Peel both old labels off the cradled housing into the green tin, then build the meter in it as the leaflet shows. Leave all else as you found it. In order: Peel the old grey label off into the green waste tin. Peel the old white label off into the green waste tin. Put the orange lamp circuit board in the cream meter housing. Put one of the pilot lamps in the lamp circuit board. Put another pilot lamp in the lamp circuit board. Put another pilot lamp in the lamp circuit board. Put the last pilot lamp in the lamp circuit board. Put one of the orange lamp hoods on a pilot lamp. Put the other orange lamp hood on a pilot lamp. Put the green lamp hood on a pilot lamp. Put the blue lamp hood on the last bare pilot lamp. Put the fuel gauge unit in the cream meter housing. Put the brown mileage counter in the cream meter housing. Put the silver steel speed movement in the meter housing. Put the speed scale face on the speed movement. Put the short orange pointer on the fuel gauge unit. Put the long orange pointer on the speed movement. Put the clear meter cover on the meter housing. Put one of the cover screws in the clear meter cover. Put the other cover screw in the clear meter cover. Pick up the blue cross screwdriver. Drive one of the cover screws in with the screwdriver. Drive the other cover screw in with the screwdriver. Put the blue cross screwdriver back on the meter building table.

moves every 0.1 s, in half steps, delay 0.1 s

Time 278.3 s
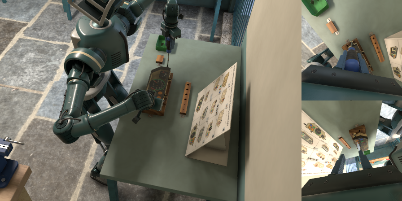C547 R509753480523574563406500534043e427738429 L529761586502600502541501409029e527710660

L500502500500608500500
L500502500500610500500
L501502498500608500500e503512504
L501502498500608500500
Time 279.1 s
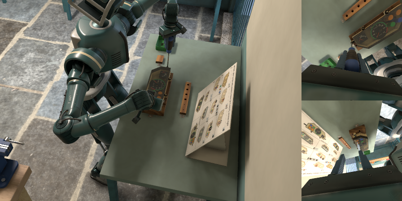C547 R509753480523574563406500534043e427738429 L529761586501600498410500456029e528715662

hold
hold
L500492500500492500500
L500484500500480500500
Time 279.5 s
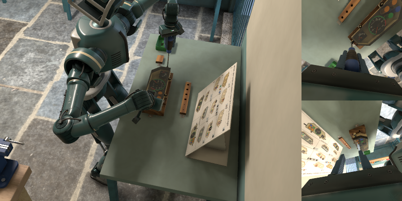C547 R509753480523574563406500534043e427738429 L529761586501600498406500465029e528715662

L500486500500444500500
L500496500500406500500
L500500500500390500500e495482497
L500500500500388500500
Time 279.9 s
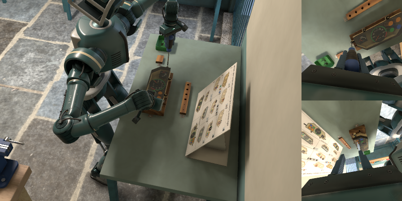C547 R509753480523574563406500534043e427738429 L529759586502600499429500430029e527713661

L500498500500386500500
L499500502500386500500e495484497
L499500502500386500500
L499500502499386502500
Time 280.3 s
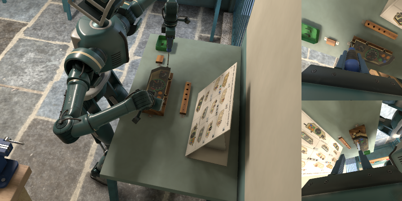C547 R509753480523574563406500534043e427738429 L529759587502600501517501402029e526709660

L500500500499386502500e494482499
L500500500500388500500
L498498499501388498500
L498500499500386500500e492484498
